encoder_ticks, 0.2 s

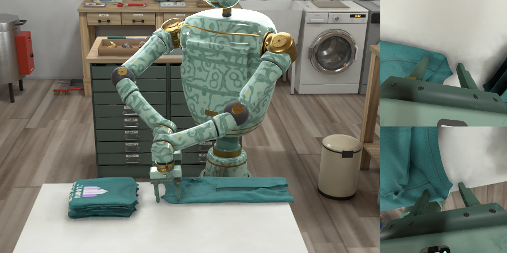R joints 70 17 -113 88 86 -69 67, 375 -55 795, -3 5 -100, 53 -84 -6, 67. L joints 53 -6 -64 40 69 -96 -75, 492 22 795, -3 6 -100, 54 -84 -7, 64. Torso joints 406. Base. Camera 1927 1010 1803, -78 -49 -38, -53 85 1
2847,2240,762,3045,3031,1266,2815,67,2652,1976,1319,2505,2837,961,1195,64,406,0,0,2048

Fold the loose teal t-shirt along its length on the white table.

2845,2240,764,3042,3035,1269,2807,61,2653,1971,1318,2490,2836,964,1189,57,405,0,0,2048
